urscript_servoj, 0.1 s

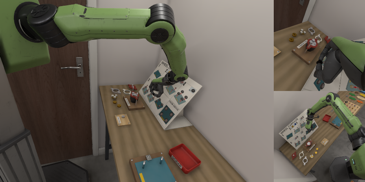R joints -52 110 76 49 70, 419 -473 135, -2 8 -100, 61 79 5, 3, tips 18 33 106, 19 59 108, 7 44 62, -10 43 56. Torso joints 782. Base. Camera -287 -607 533, 83 28 -47, 38 -92 12
servoj([-0.9033, 1.9175, 1.3277, 0.8579, 1.2233])
rq_move(246)
set_thumb([0.018, 0.033, 0.106])
set_index([0.019, 0.059, 0.108])
set_middle([0.007, 0.044, 0.062])
set_ring([-0.010, 0.043, 0.056])
set_torso([0.782])
set_base([0.000, 0.000, 0.0000])

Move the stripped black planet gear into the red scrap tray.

servoj([-0.9427, 1.8475, 1.1732, 1.0632, 1.1306])
rq_move(255)
set_thumb([0.018, 0.038, 0.104])
set_index([0.020, 0.053, 0.104])
set_base([0.000, 0.000, -0.0005])
